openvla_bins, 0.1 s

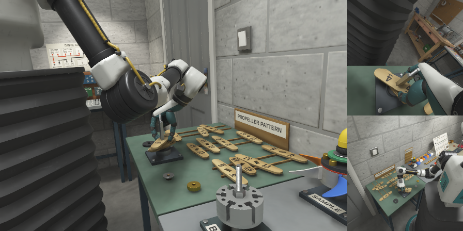R -35 76 812, 1 99 14, -94 -4 33, 30, tips 15 24 124, 23 69 125, 6 69 125, -10 43 56, -22 42 51. Base. Camera 322, -7 -97 -22

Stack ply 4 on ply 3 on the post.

128 128 128 128 128 128 44 127 122 129 128 132 129 128 131 129 128 128 128 128 128 128 128 128 128
